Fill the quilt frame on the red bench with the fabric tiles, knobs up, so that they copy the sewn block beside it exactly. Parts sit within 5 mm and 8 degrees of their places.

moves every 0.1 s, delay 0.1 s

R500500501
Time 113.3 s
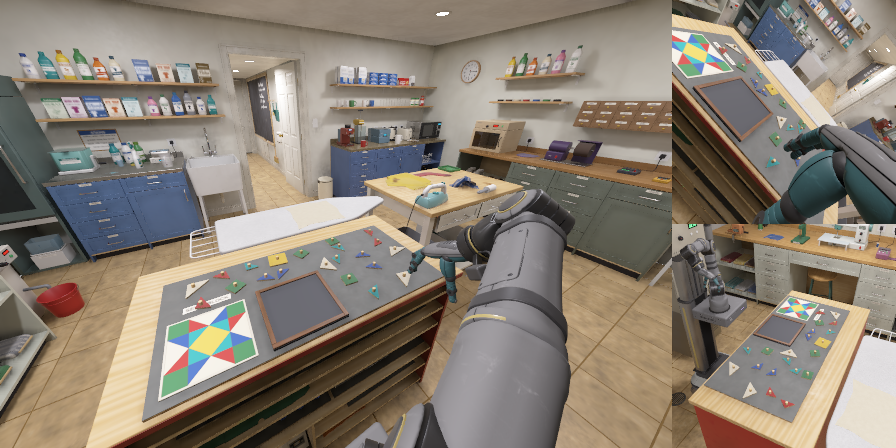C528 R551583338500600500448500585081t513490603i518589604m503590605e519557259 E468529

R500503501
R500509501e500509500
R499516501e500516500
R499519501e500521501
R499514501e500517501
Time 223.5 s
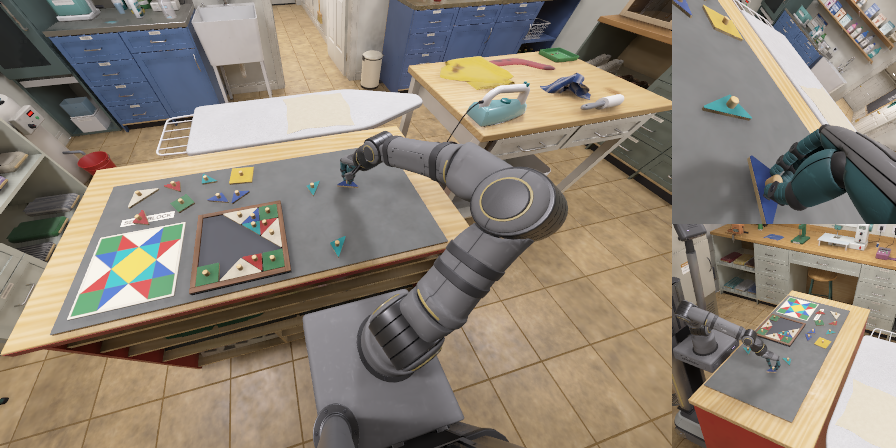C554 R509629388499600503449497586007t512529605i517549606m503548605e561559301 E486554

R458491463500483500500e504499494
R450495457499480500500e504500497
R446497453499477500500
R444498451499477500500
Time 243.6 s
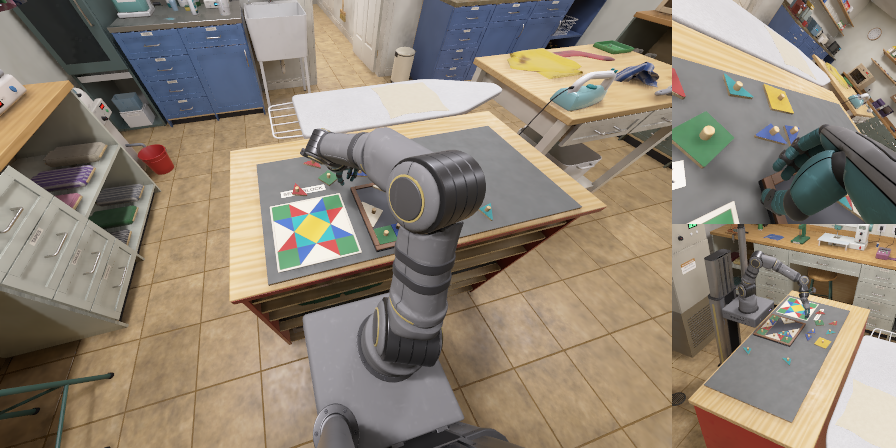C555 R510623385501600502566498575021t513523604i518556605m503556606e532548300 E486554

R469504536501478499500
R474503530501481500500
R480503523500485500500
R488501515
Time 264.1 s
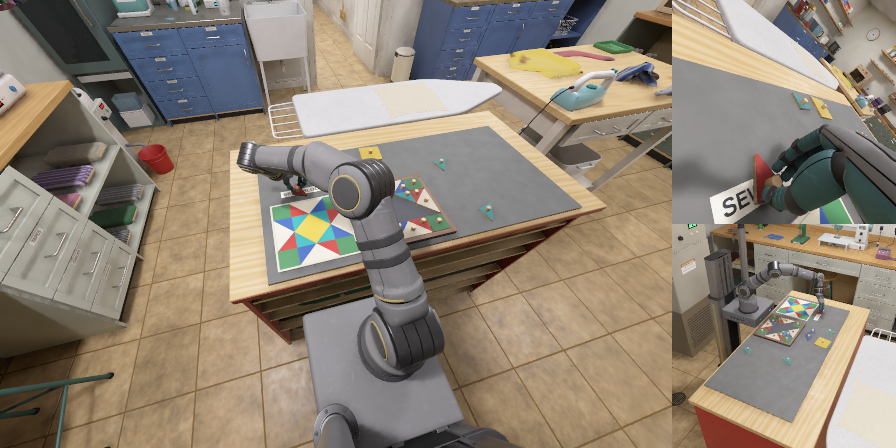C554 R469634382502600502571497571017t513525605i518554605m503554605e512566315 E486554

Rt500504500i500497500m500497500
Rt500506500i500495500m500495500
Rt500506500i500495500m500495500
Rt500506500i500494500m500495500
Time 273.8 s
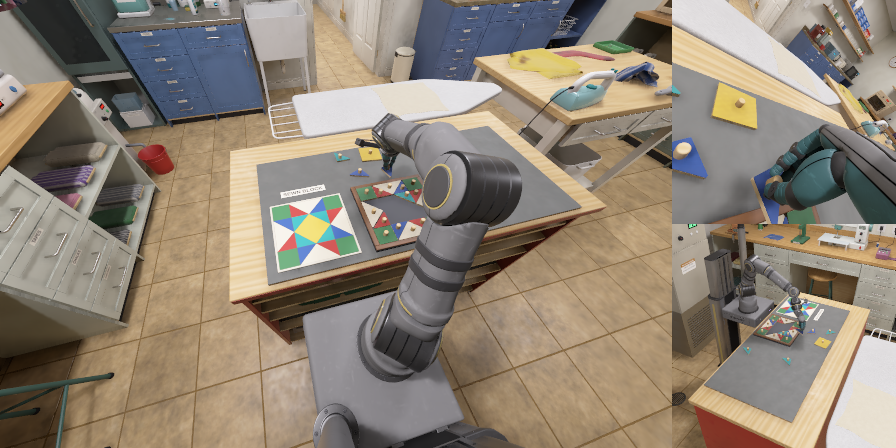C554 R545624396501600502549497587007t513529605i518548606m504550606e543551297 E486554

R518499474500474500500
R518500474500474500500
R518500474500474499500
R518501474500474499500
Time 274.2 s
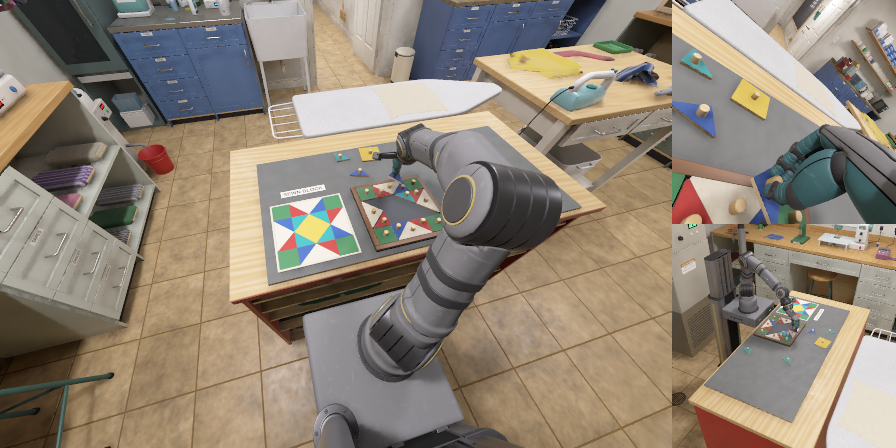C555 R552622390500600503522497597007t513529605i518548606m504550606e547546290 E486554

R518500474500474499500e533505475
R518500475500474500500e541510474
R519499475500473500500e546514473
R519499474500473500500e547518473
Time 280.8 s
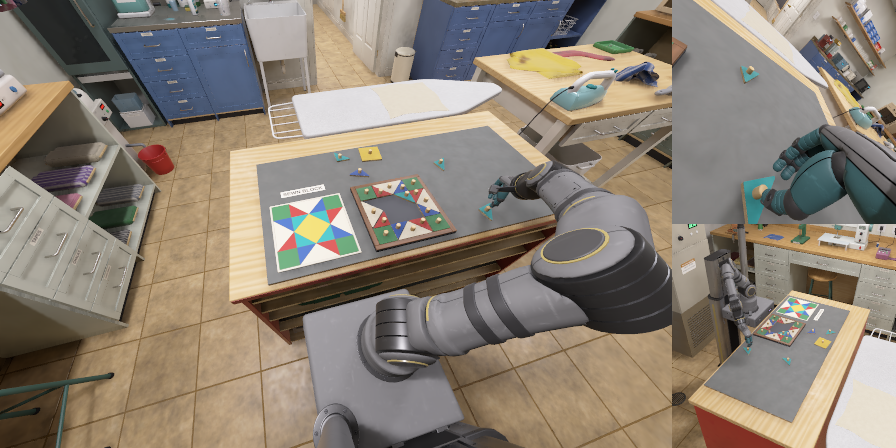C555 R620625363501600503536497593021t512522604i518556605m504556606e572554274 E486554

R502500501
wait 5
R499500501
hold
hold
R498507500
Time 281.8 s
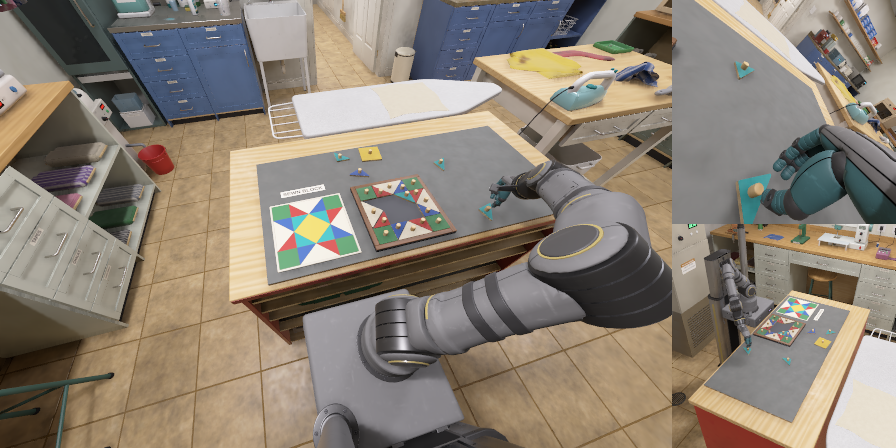C555 R621625363501600502538497592021t512522604i518556605m504556606e571554275 E486554

R498514500
R498519500
R498520501500500501500t500502500i500499500m500498499
R499515501t500501500i500501500
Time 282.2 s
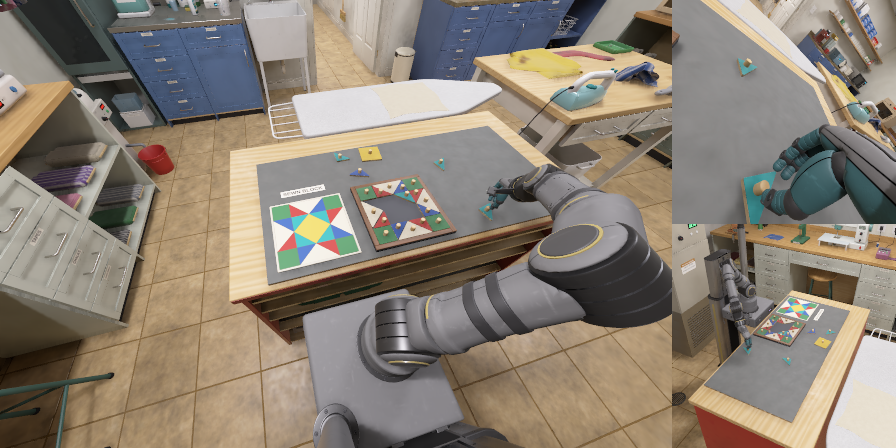C555 R621628363501600502538497592021t512522604i518556605m504556606e572554276 E486554

R500511500i500501500
R500506500m499500500
Rt500501500i500499500
Ri500499500
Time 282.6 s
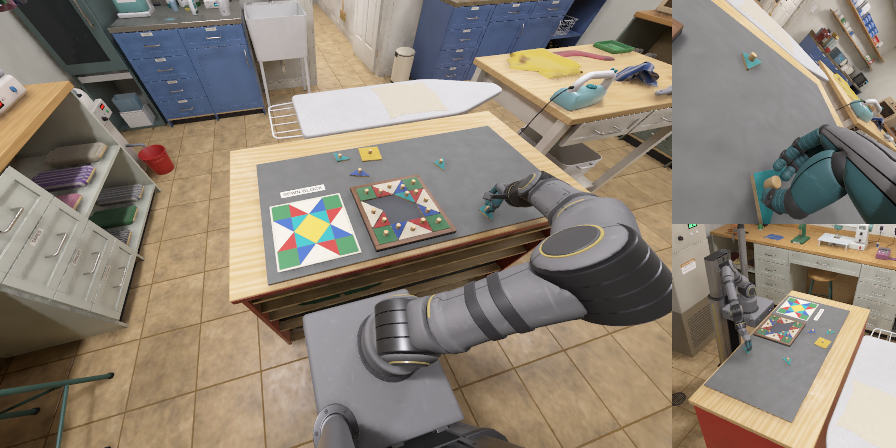C555 R621632363501600503538497592019t513524604i518556605m504555605e574555276 E486554

Rm500499500
Rt500504500i500497500m501496500
hold
Ri500496500m500496500
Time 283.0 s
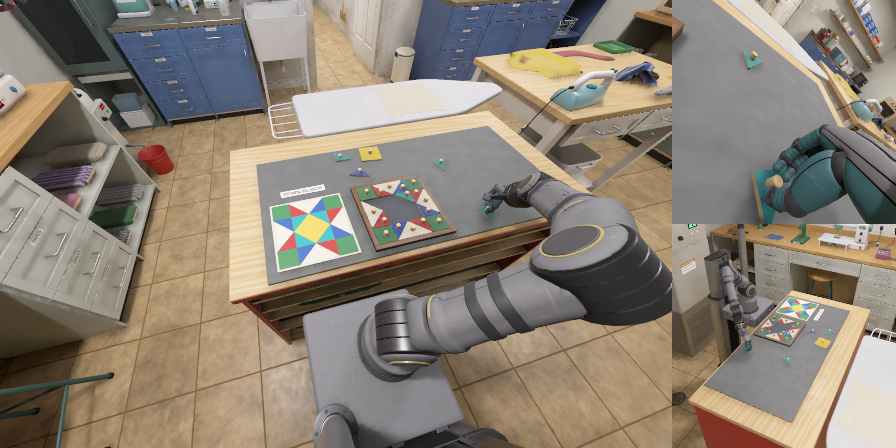C555 R621633363501600503538497592015t513526604i518554605m503553605e574555276 E486554

Rt500503500i500496500m500496500
Rt500503500i500496500m500496500
Rt500503500i500496500m500496500
Rt500499500i500496500m500501500
Rt500502500i500500499m500500499
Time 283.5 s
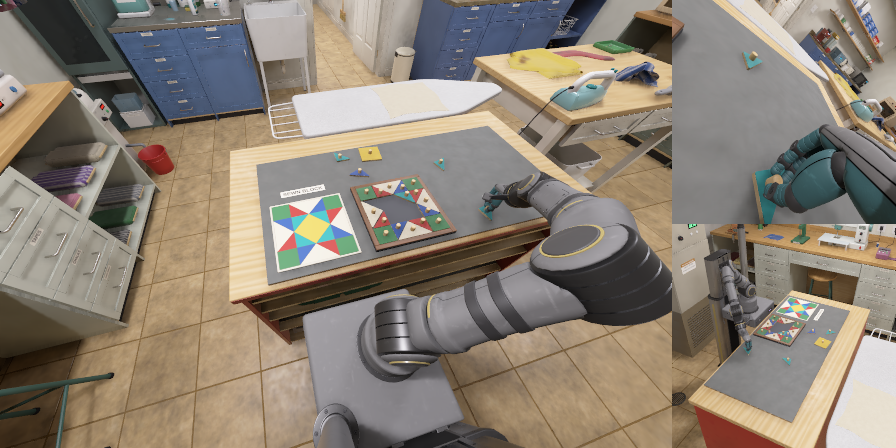C555 R621633363501600503538497592008t513529605i518549605m503548606e574555276 E486554

Rt500502499i500501499
R500498501t500503499i500501500m500498500
R499490501
R499481501i500498500
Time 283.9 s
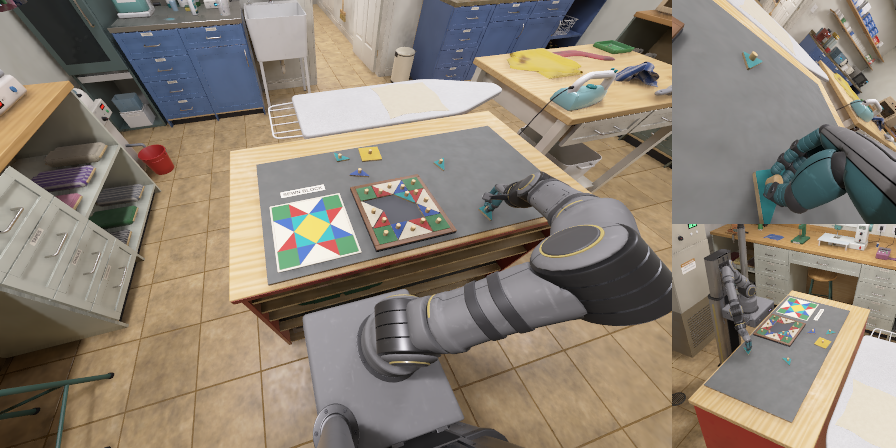C555 R621633363501600503538497592008t513529604i518550605m503549605e574555276 E486554

R495474500500498500500
R490473499500495500500i500499500
R480478498500490500500e494495485
R471485497500485499500
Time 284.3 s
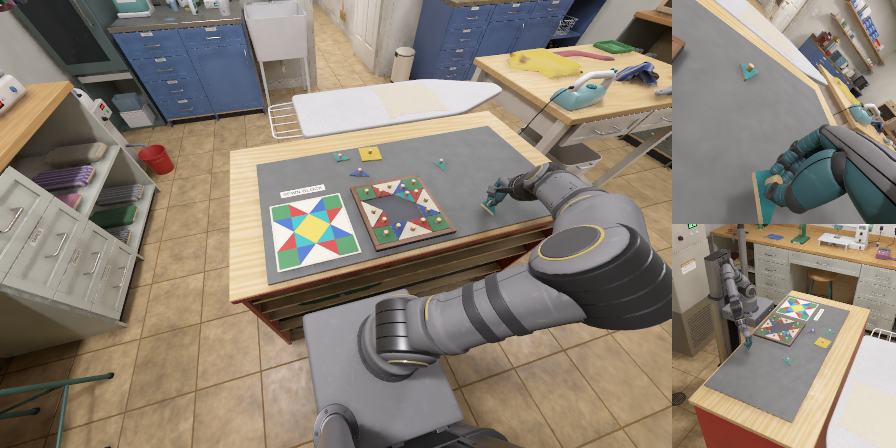C555 R619625363501600503536497593008t513529604i518550605m503549606e571554275 E486554

R462491496500480500500
R455495495500477500500
R451497494500475500500
R449497494500474500500
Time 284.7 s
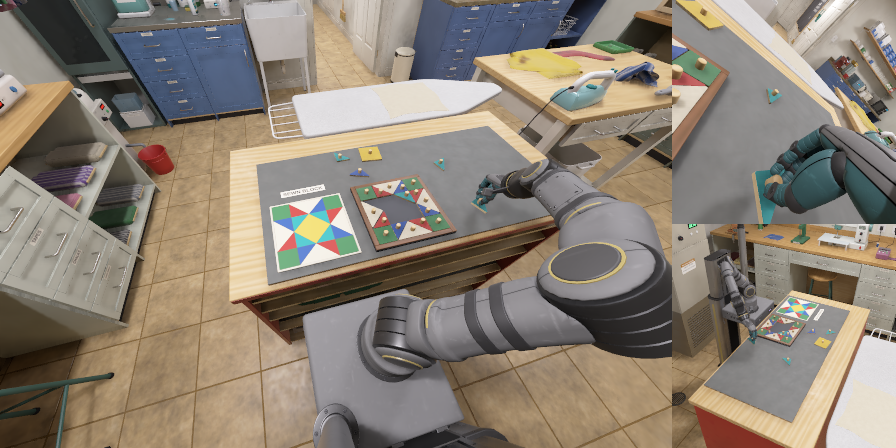C555 R607622361501600503516497599008t513529604i518550605m503549606e570553269 E486554

R449498494500473500500
R448499494500473500500
R448500494500473500500
R448500494499473501500
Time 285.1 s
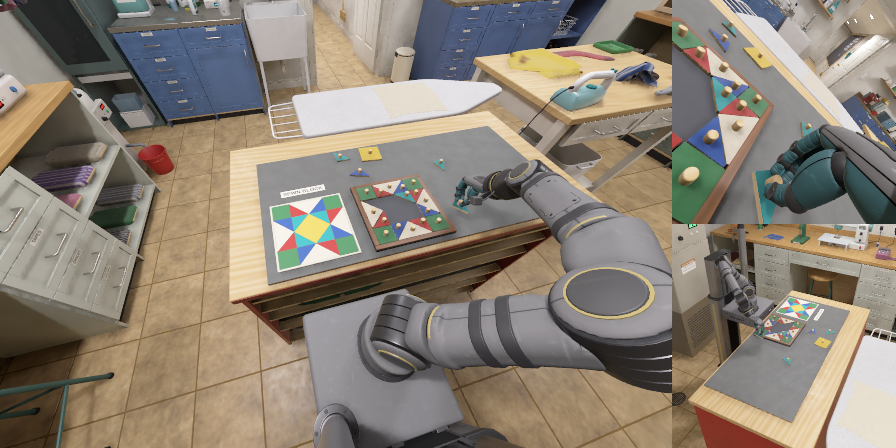C555 R591622359500600503487497599008t513529604i518550605m503549606e570553263 E486554

R449500494499473501500
R449501494499473501500
R449501494500473500500
R448502494500473500500
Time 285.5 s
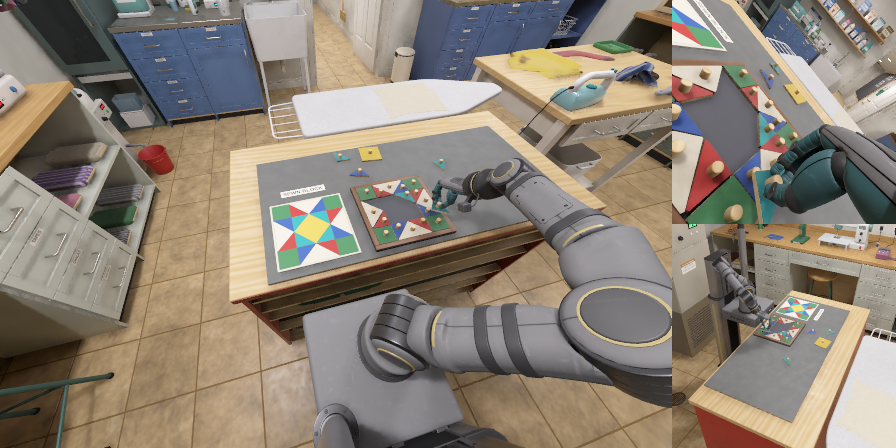C555 R575622357499600502459497591008t513529604i518550605m503549606e573556260 E486554

R449502494500473500500
R449503494500474500500
R452503495500475500500
R455502495500477501500
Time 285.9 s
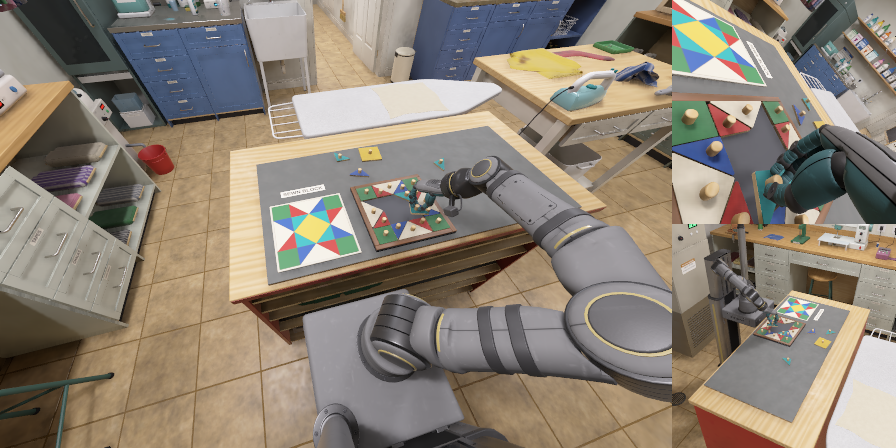C555 R559623355499600502435498576008t513529604i518550605m503549606e576558260 E486554

R463502496500481501500
R471501497500485501500
R482501498
R491500500500495500500
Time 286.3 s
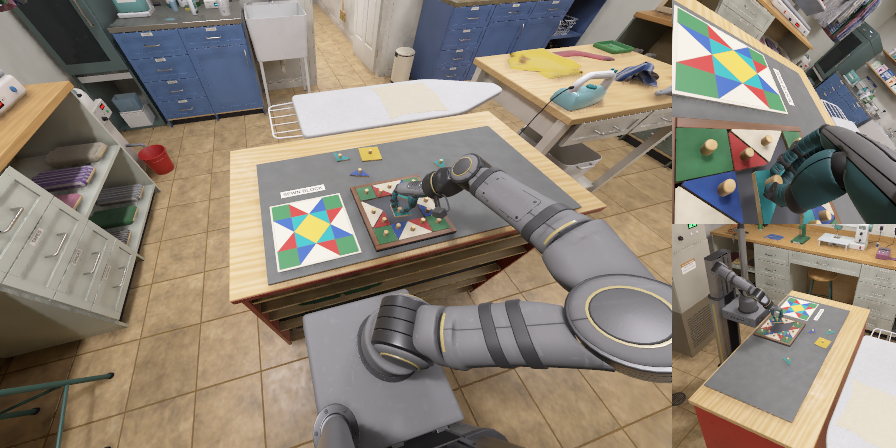C555 R548623354498600502421497561008t513529604i518550605m503549606e579560263 E486554

hold
hold
hold
R501507500501498501500
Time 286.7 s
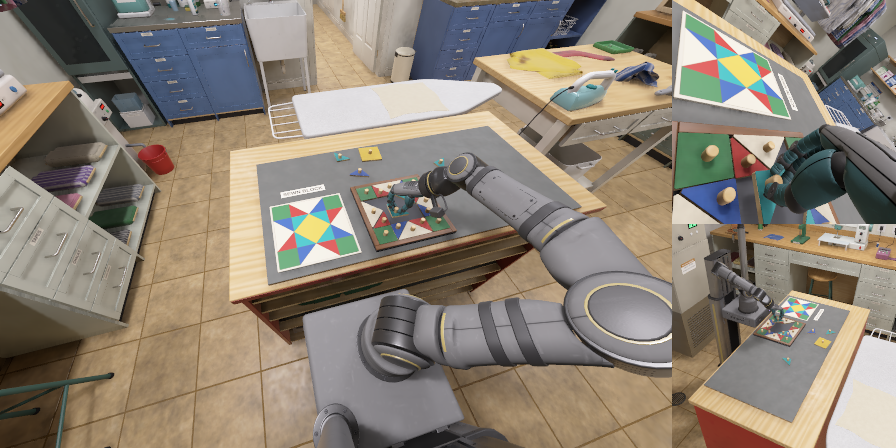C555 R547623354498600502419497559008t513529604i518550605m503549606e579560264 E486554

R501514500502496502500
R501518500
R501518500
R499514498
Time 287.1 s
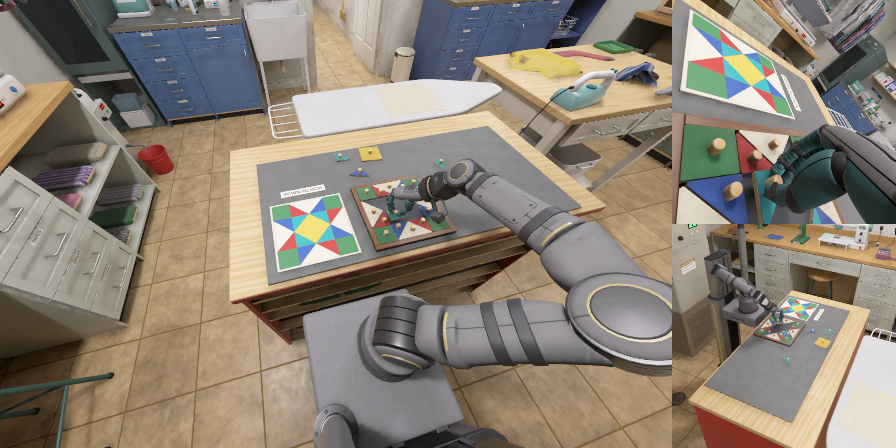C555 R547627354496600504417495556008t513529604i518550605m503549606e581562264 E486554

R498510496
R498506495
R498503496t500501500
Rm500499500
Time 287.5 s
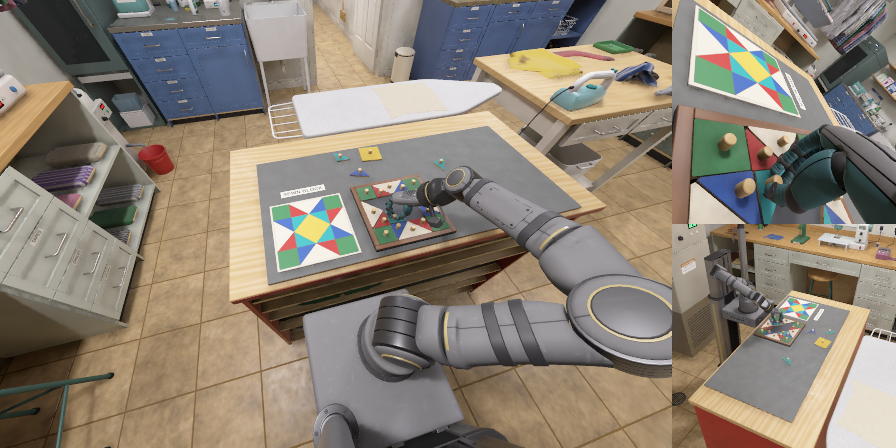C555 R546630352496600504417494556008t513529604i518550605m503549606e582563264 E486554

Rt500499500i500501500m500501500
Rt500499500i500502500m500502500
Rt500498500i500503500m500503500
Rt500497500i500503500m500503500
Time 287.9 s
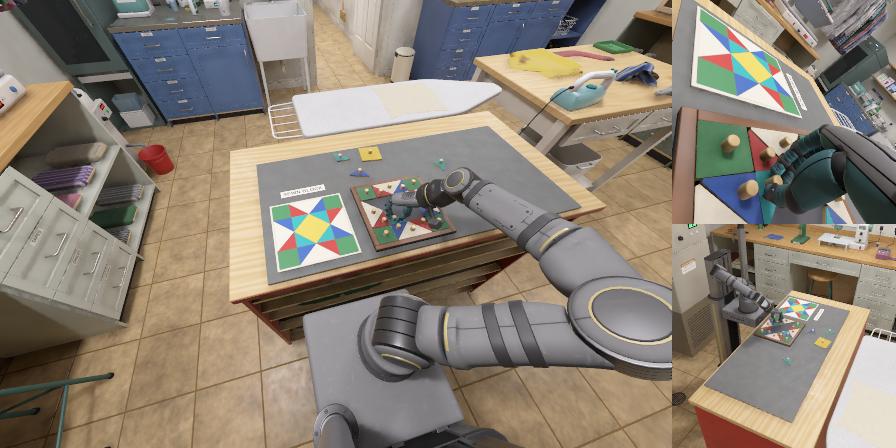C555 R546631352496600504417495556010t513527604i518551605m503550606e582563264 E486554

Rt500495500i500505500m500507500
Rm500505500
hold
Rt500499500
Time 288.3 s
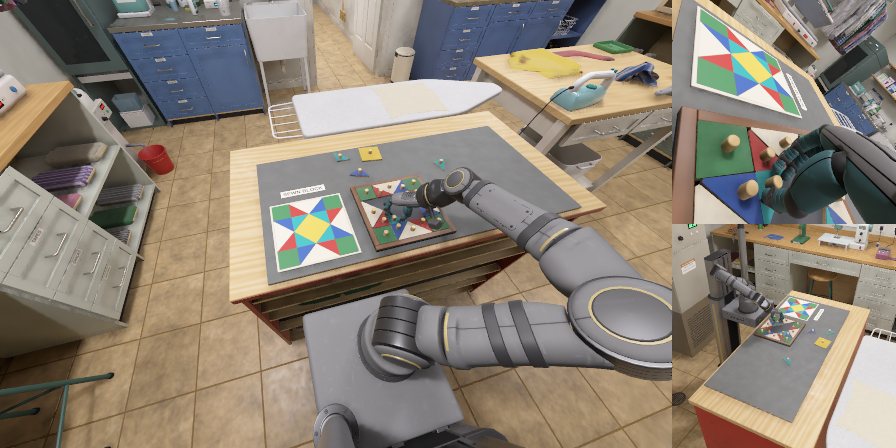C555 R546631352496600504417495556021t513523604i518556605m503556606e582563264 E486554

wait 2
R499494501
R498488502
R497484506500502500500
R495484512500505500500
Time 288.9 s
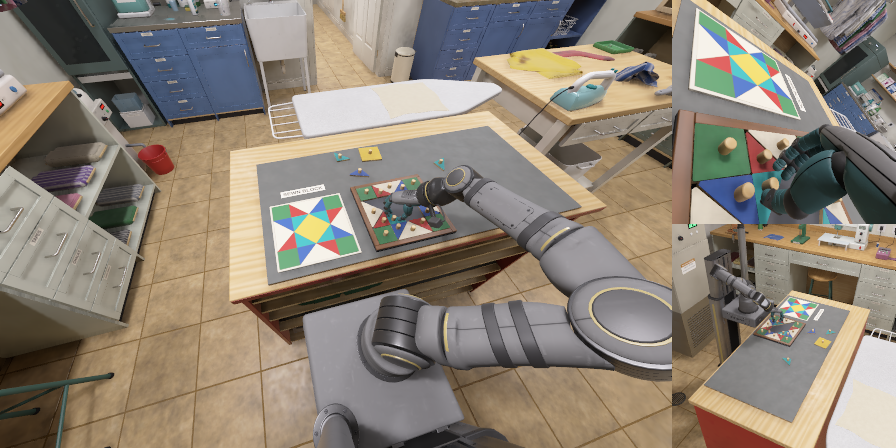C555 R546629352496600504417495556021t513522604i518556605m503556606e582563264 E486554

R491487522500509500500
R487490532499514500500
R482493542499518500500
R480495550499522500500
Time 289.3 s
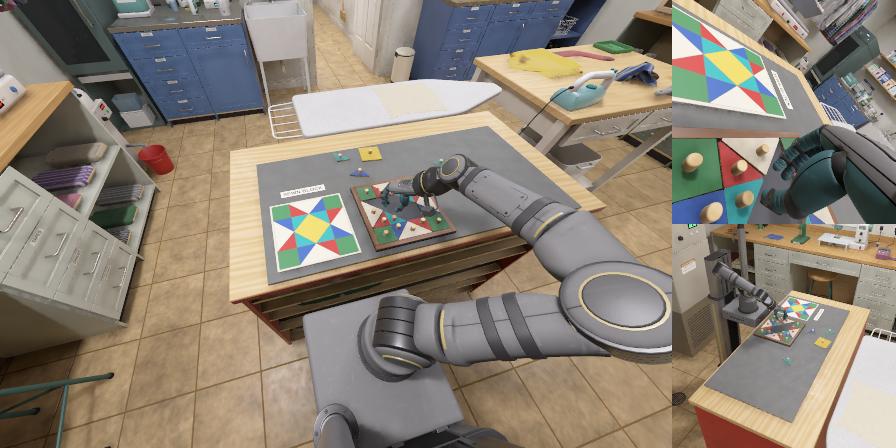C555 R543625359496600503423495564021t513522604i518556605m503556606e579560267 E486554

R478497554500524500500
R477498556500525500500
R477499557500525500500
R477499557500526500500
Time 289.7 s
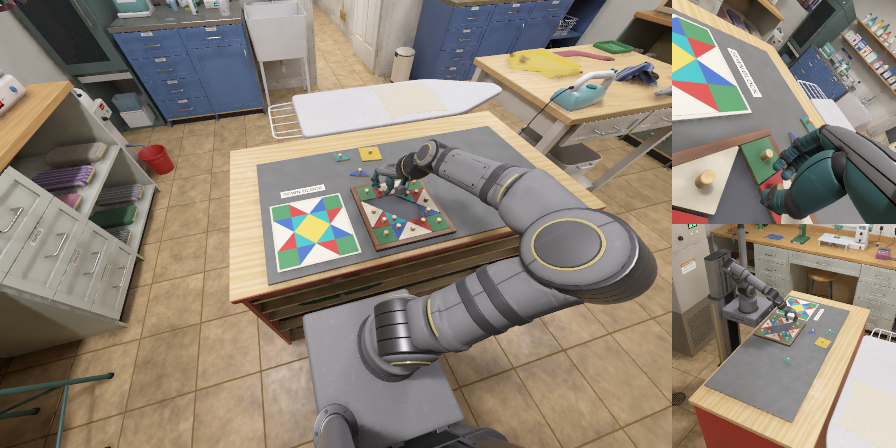C555 R537624375497600503442496581021t513522604i518556605m503556606e570553280 E486554

R477500558500526499500
R477501557501526499500
R477501554501524499500
R479502549501522500500
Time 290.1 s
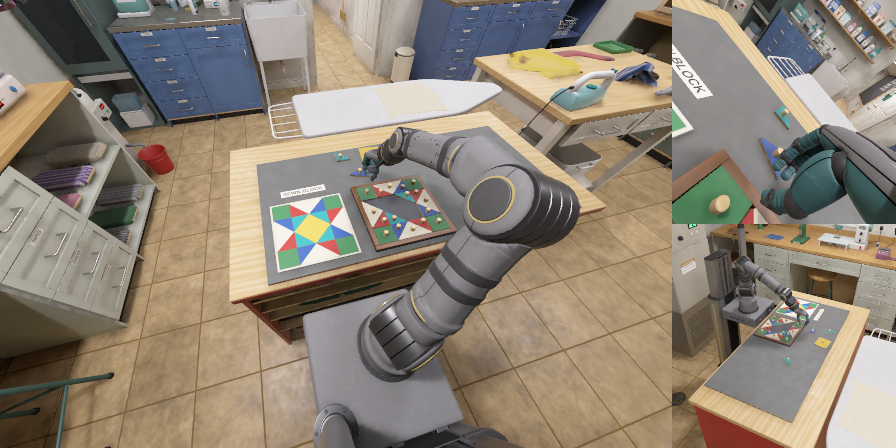C555 R530624392499600502466498594021t513522604i518556605m503556606e557550294 E486554

R483502541501518500500
R488503532500514499500
R493503520500509499500
hold
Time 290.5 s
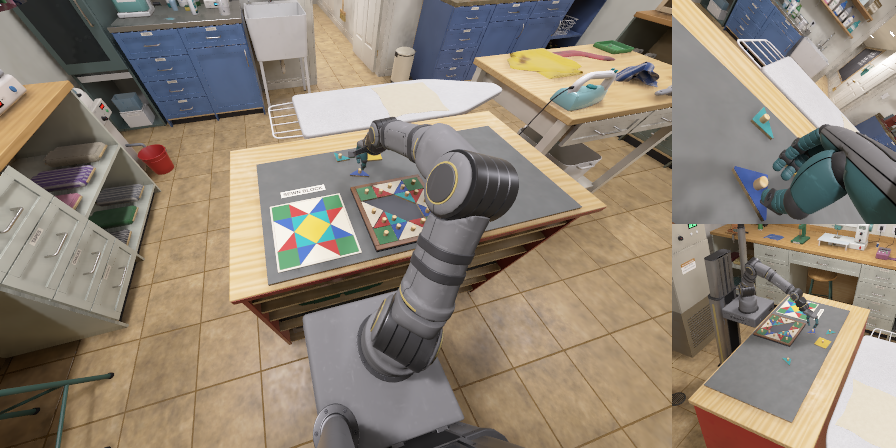C554 R523626403499600502485498599021t513522604i518556605m503556606e545554303 E486554

hold
hold
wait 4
R501500500
hold
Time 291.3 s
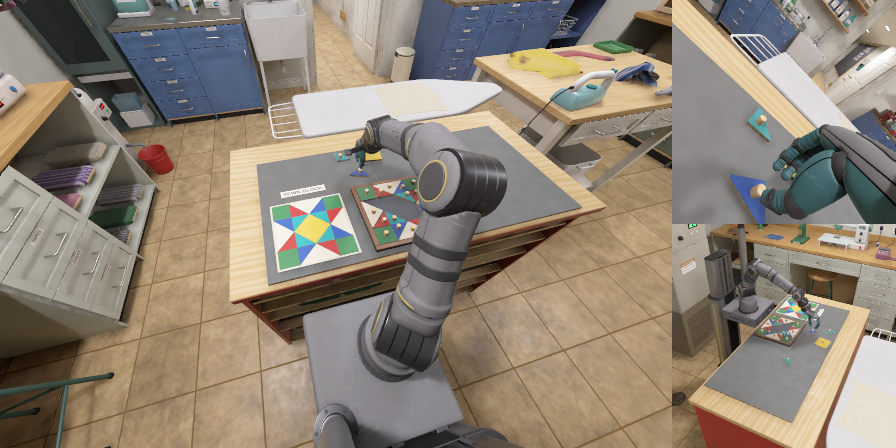C554 R523627404500600502487498599021t513522604i518556605m503556606e543555305 E486554

hold
R501506500
R501513500
R501518501
R501519501t500501500i500499500m500499499
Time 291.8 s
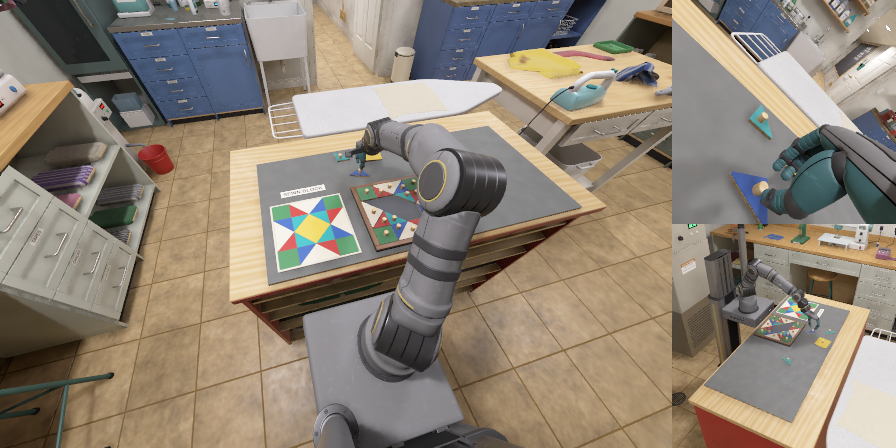C554 R523629404500600502487498599021t513522604i518556605m503556606e543555305 E486554

R500516500t500503499m500498499
R500511500t500502500i500498500
R500506500
Rt500501500
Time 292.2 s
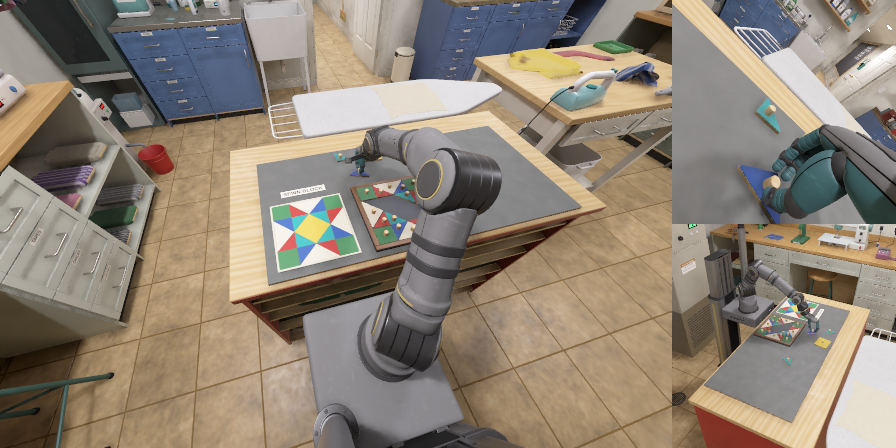C554 R523634404500600502487498599018t513524604i518555605m503555605e543556307 E486554

Rt500500501
Rt500502500i500497500m500498500
Rt500505500i500495500m500496500
Rt500506500i500495500
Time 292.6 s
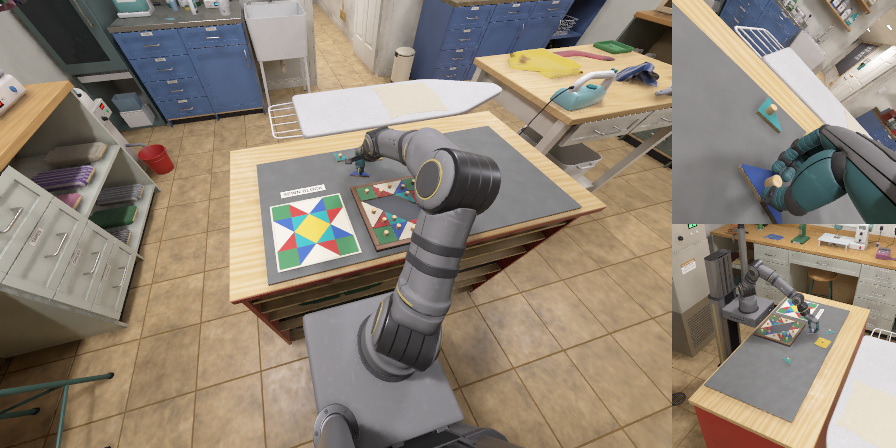C554 R523634404500600502487498599015t513525605i518553605m503554605e543557307 E486554

Rt500505500i500494500m500496500
Rt500501500m500496500
Rt500500499i500499499m500496500
Rm500495500
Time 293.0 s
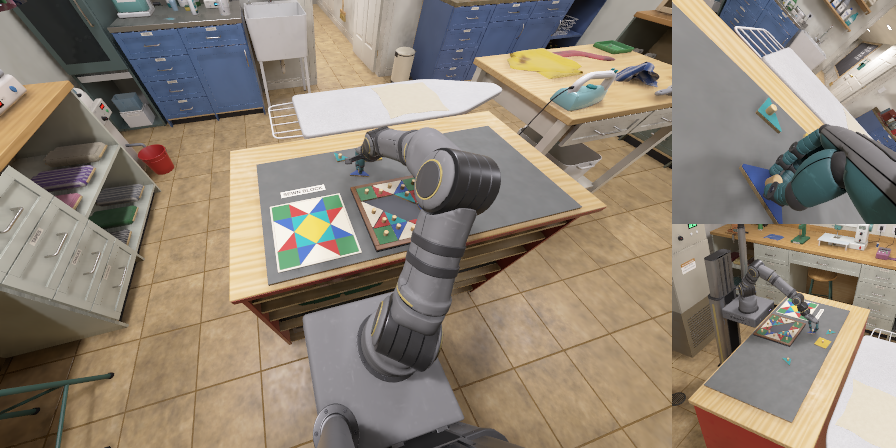C554 R523634404500600502487498599008t513528605i518549606m503549605e543557307 E486554

Rt500503499i499497499m501500500
R501498500t500504500i499496500m500501500
R500491500
R501481499t500504499
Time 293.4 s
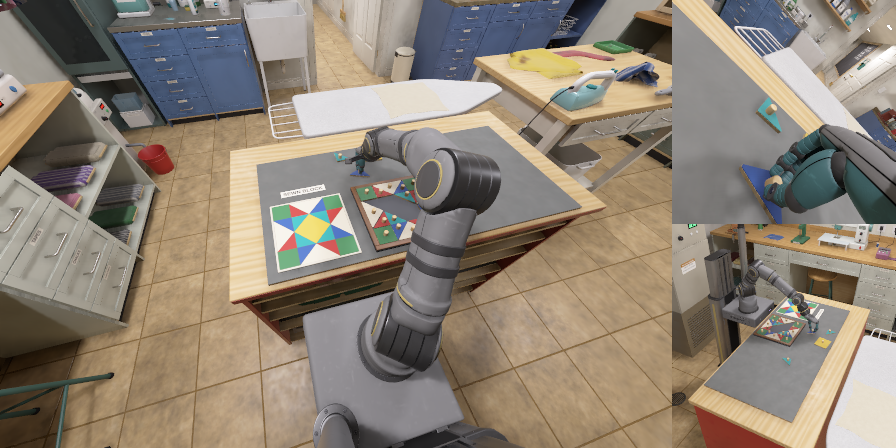C554 R523634404500600502487498599008t512528605i518548606m503548606e543557307 E486554

R502474494500502500500m500499499
R505472485500505500500
R509478472500510500500
R512486459500514500500
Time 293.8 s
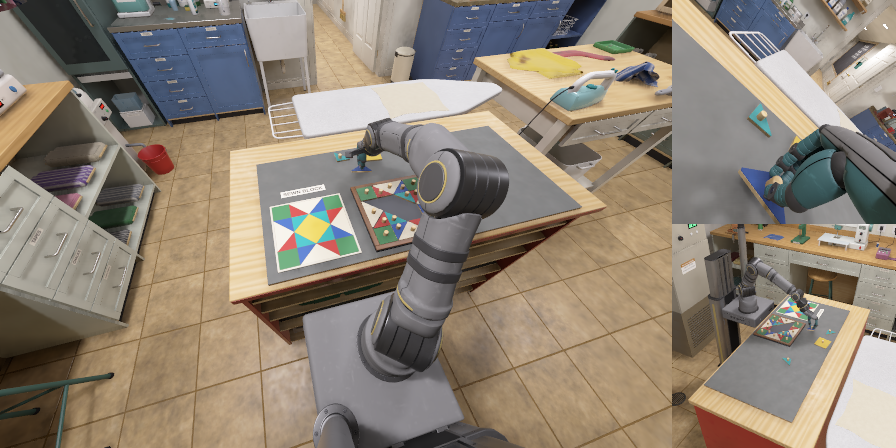C554 R524627402500600503490497599007t512528605i517548606m503548605e543554304 E486554

R517492446500518500500
R519496437500521500500
R520499434500522500500
R519502437499521500500
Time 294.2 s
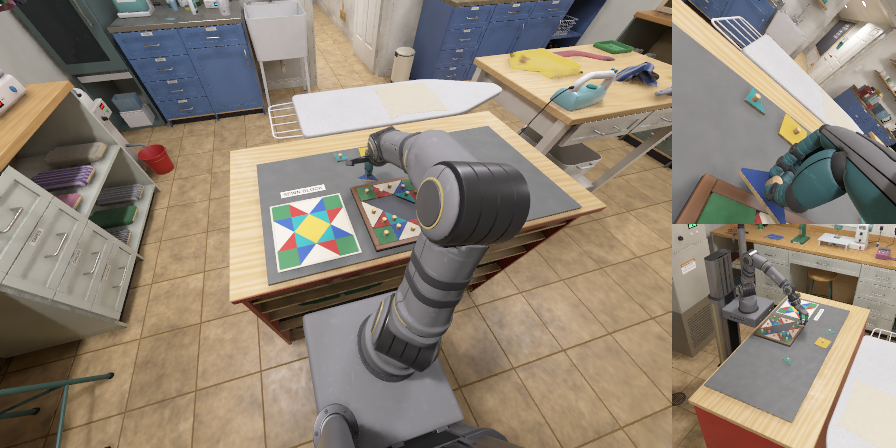C554 R528624386500600503509497600007t512528605i517548606m503548605e537546289 E486554

R516503447499518500500
R513504459499514500500
R508503475499509500500
R505502487
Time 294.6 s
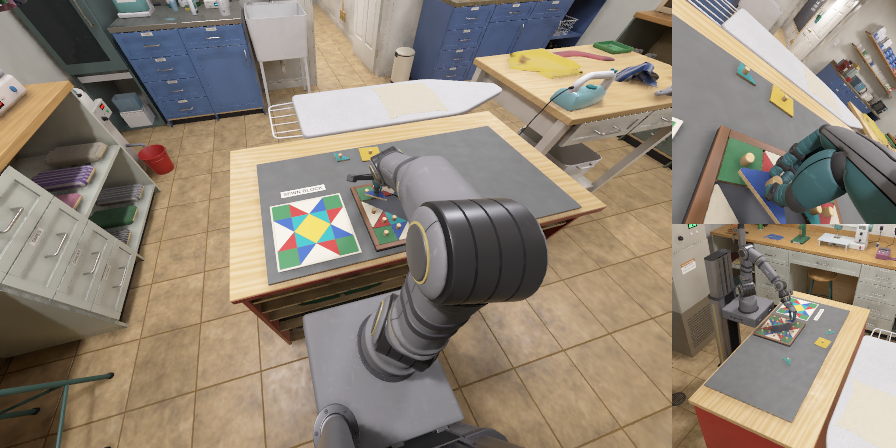C555 R535623371501600503527497596007t512528605i517548606m503548605e532542275 E486554

hold
hold
hold
hold
hold
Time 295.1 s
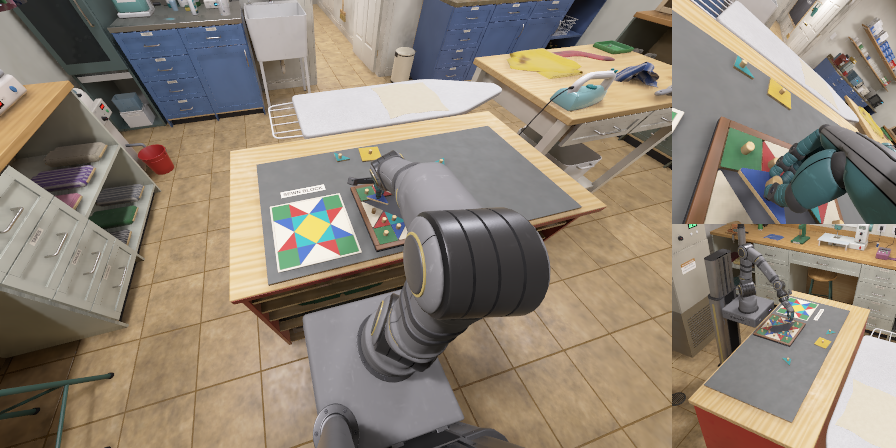C555 R536623369501600502530497595007t512528605i517548606m503548605e531542272 E486554

hold
R500499501
hold
hold
R500500501
hold
R500500501
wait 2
R501506501501501506500
R501513501502502510500
R502517501502503511500
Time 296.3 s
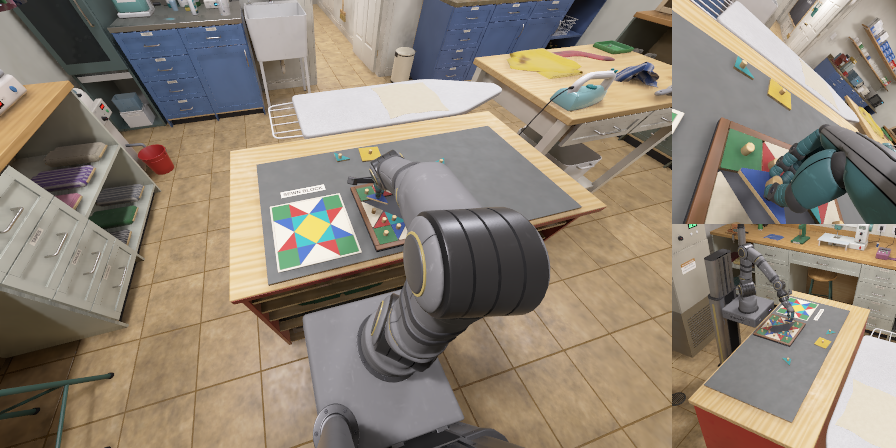C555 R535623369500600503530497595007t512528605i517548606m503548605e531542273 E486554

R501518501502502507500
R498513501
R495510501
R494506501
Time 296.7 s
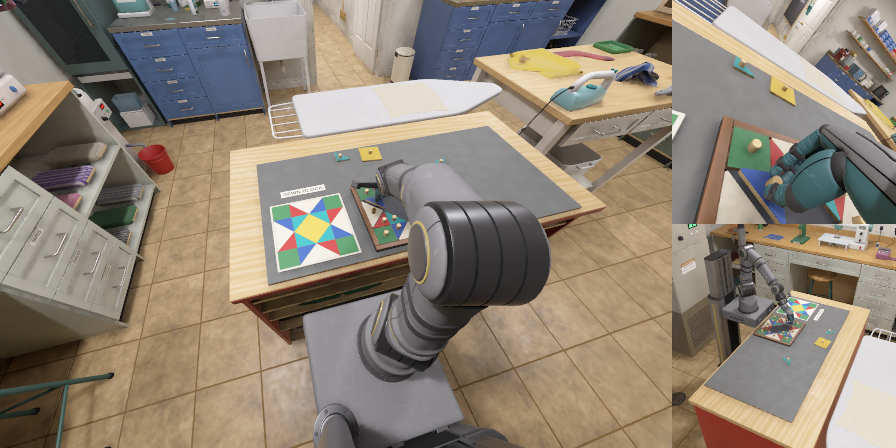C555 R535629370491599505532498595007t512528605i517548606m503548605e532542275 E486554

R495504501t501503500i500498499
Rt500501500i500499500
Rt500499500i500501500m500501500
Ri500501500m500502500
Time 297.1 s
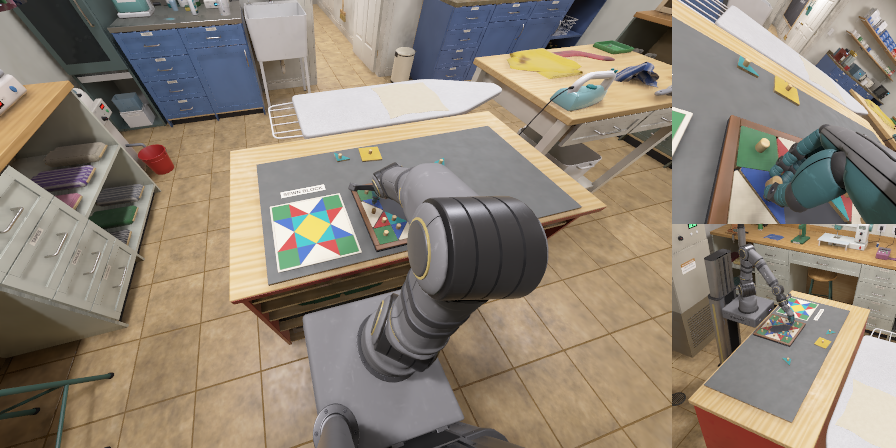C555 R534630370491599505532498595008t512528605i518548606m503548605e532542276 E486554

R500500500t500498500i500502500m500503500
Rt500497500i500503500m500503500
Rt500494500i500507500m500506500
Rt501496499i500507499
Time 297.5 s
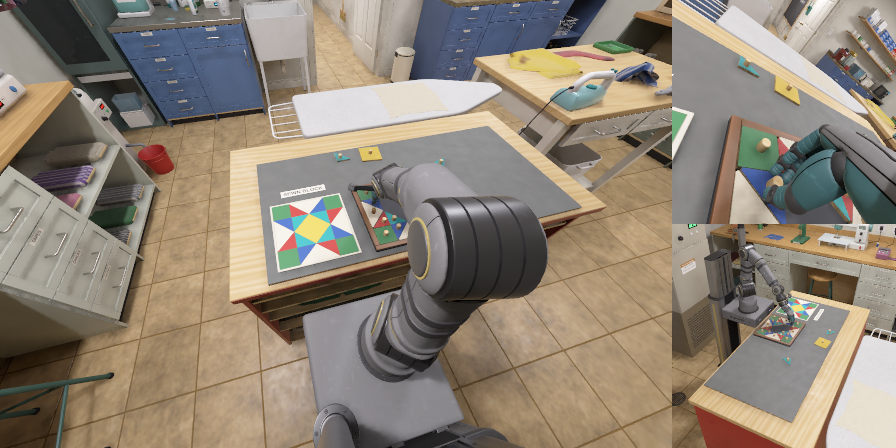C555 R533630370491599505532498595014t512525605i518551606m503552605e532542276 E486554

hold
Rt501500500
hold
Ri500499500
Ri500499500
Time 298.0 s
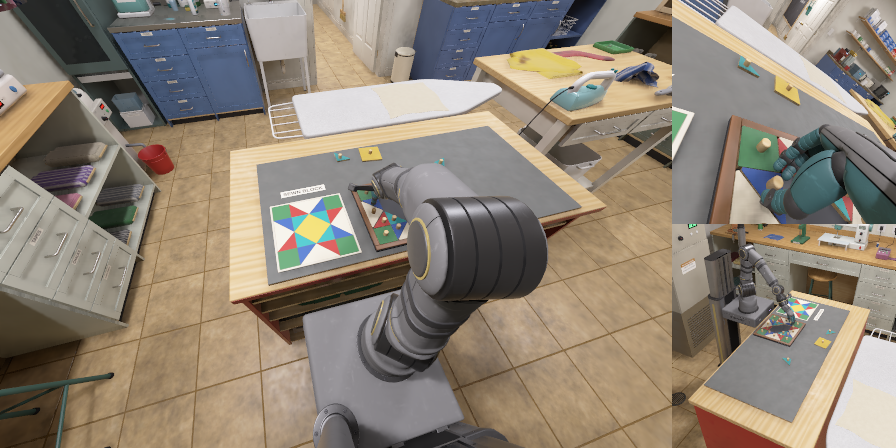C555 R533630370491599505532498595021t513522605i518556605m503556605e532542276 E486554

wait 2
R500493501
R500488502
R497483507
R494484514499501499500
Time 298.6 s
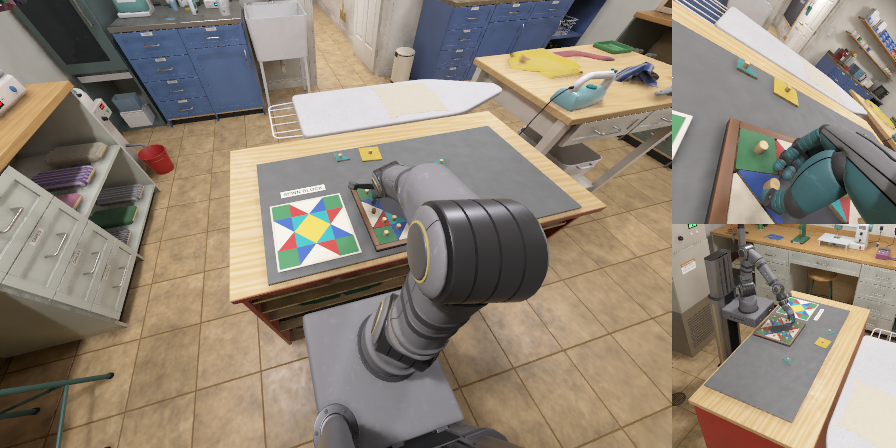C555 R533628370491599505532498595021t513522605i518556605m503556605e532542275 E486554

R488487527499503499500
R482490540499504498500
R476492553499505498500e518510551
R471494562499506497500
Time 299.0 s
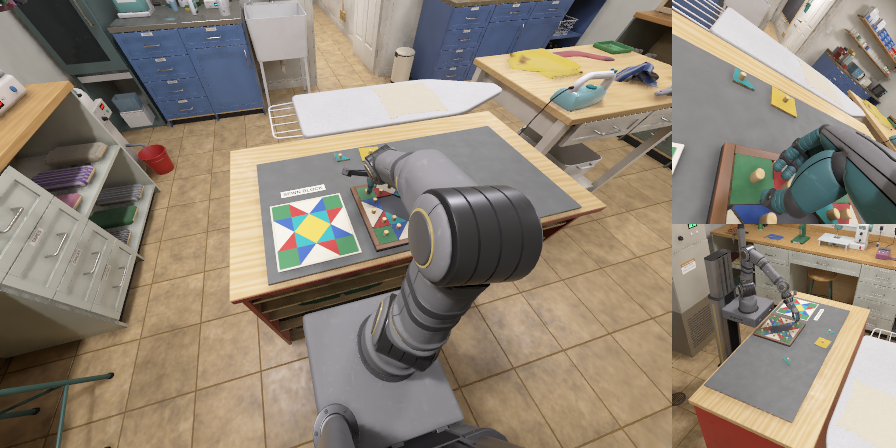C555 R530624378492600504535499594021t513522605i518556605m503556605e533542279 E486554

R469496568500507497500
R468497571500508497500
R467500572500507497500
R468502571500507496500
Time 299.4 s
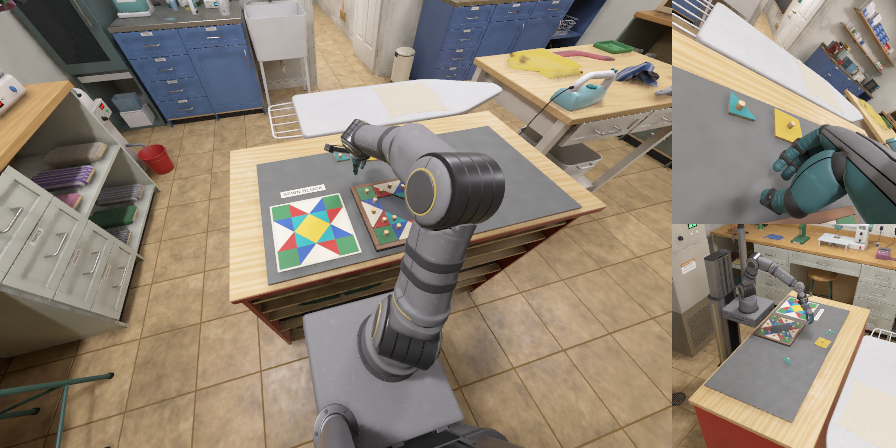C555 R520623399496600503541499591021t513522605i518556605m503556605e538548299 E486554

R469505567500507496500
R472506561500506497500
R477506550500505497500
R482505538500504498500
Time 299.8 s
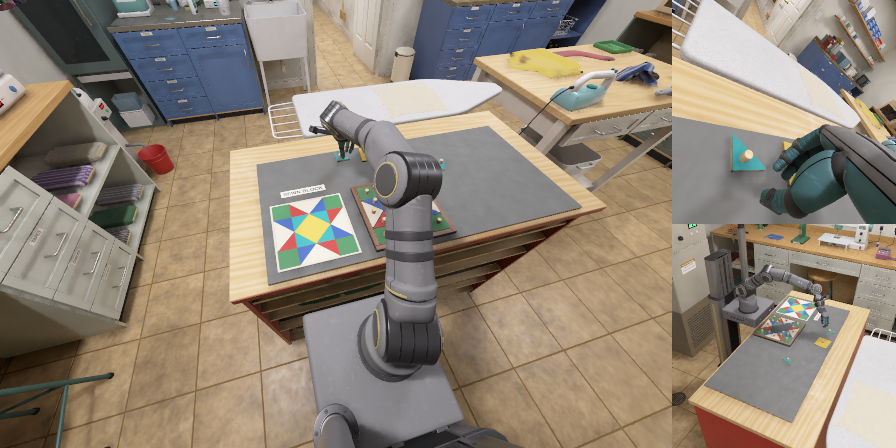C554 R509625417500600502548498588021t513522605i518556605m503556605e530565318 E486554

R489504523
hold
R498500504
hold
